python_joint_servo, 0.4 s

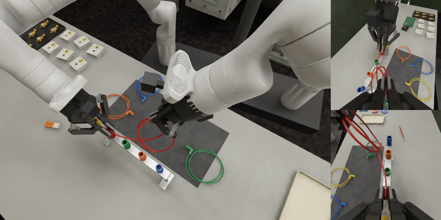R joints 10 38 34 61 -50 95 -76, 624 -231 214, 2 52 -85, 100 -9 -3, 9. L joints 33 28 11 62 -36 68 57, 565 -87 299, 16 -58 -80, -96 -27 1, 3. Camera 720 27 678, -41 -25 -88, -44 89 -5
right.servo_j([0.168, 0.667, 0.589, 1.068, -0.875, 1.665, -1.334])
right.gripper.move(0.009)
left.servo_j([0.578, 0.495, 0.189, 1.079, -0.623, 1.187, 0.990])
left.gripper.move(0.003)

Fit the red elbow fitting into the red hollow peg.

right.servo_j([0.171, 0.673, 0.586, 1.094, -0.874, 1.641, -1.315])
right.gripper.move(0.000)
left.servo_j([0.578, 0.496, 0.189, 1.077, -0.623, 1.188, 0.990])
left.gripper.move(0.000)
